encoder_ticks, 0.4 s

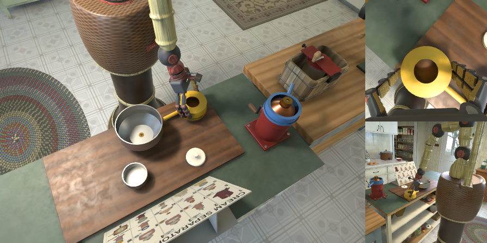R joints 15 4 93 68 102 14 43, 495 -60 41, 35 14 -93, 37 -93 0, 132. Torso joints 461. Base. Camera 847 -585 907, -32 42 -85, 76 64 3
2222,2089,3108,2824,3205,2203,2536,132,461,0,0,2048

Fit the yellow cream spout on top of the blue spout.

2221,2091,3105,2825,3203,2202,2538,92,461,0,0,2048
